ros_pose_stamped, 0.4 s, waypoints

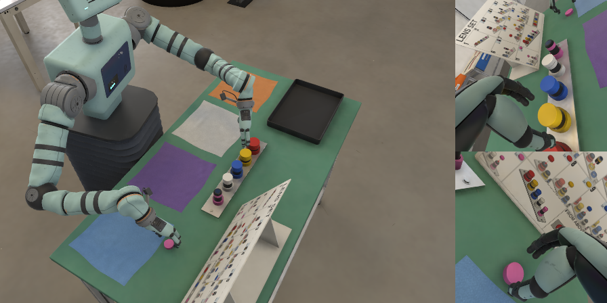R 461 -447 41, 0 0 -100, 99 -15 0, 52, tips 13 7 105, 18 71 106, 4 71 105. L 586 -15 122, 0 0 -100, -43 90 0, 58, tips 13 -4 104, 18 -75 106, 3 -75 105. Base. Camera 811 -901 1103, -20 62 -76, 95 31 0
right_pose: {position: {x: 0.4615, y: -0.4473, z: 0.0414}, orientation: {x: -0.759, y: -0.652, z: -0.003, w: 0.000}}
right_gripper: {position: 0.0515}
right_thumb: {thumb_x: 0.0129, thumb_y: 0.0072, thumb_z: 0.1046}
right_index: {index_x: 0.0176, index_y: 0.0712, index_z: 0.1056}
right_middle: {middle_x: 0.0038, middle_y: 0.0714, middle_z: 0.1051}
left_pose: {position: {x: 0.5857, y: -0.0149, z: 0.1219}, orientation: {x: 0.220, y: -0.976, z: -0.001, w: 0.001}}
left_gripper: {position: 0.0583}
left_thumb: {thumb_x: 0.0127, thumb_y: -0.0038, thumb_z: 0.1044}
left_index: {index_x: 0.0176, index_y: -0.0747, index_z: 0.1055}
left_middle: {middle_x: 0.0033, middle_y: -0.0746, middle_z: 0.1051}
base: {forward: 0.0000, left: 0.0000, turn_left: 0.000}

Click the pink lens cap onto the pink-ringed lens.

right_pose: {position: {x: 0.4612, y: -0.4473, z: 0.0318}, orientation: {x: -0.759, y: -0.651, z: -0.002, w: -0.001}}
right_gripper: {position: 0.0516}
right_thumb: {thumb_x: 0.0130, thumb_y: 0.0069, thumb_z: 0.1046}
right_middle: {middle_x: 0.0038, middle_y: 0.0719, middle_z: 0.1050}
left_pose: {position: {x: 0.5859, y: -0.0147, z: 0.1219}, orientation: {x: 0.220, y: -0.976, z: -0.001, w: 0.001}}
left_gripper: {position: 0.0584}
left_thumb: {thumb_x: 0.0129, thumb_y: -0.0033, thumb_z: 0.1043}
left_index: {index_x: 0.0175, index_y: -0.0746, index_z: 0.1056}
left_middle: {middle_x: 0.0033, middle_y: -0.0748, middle_z: 0.1051}
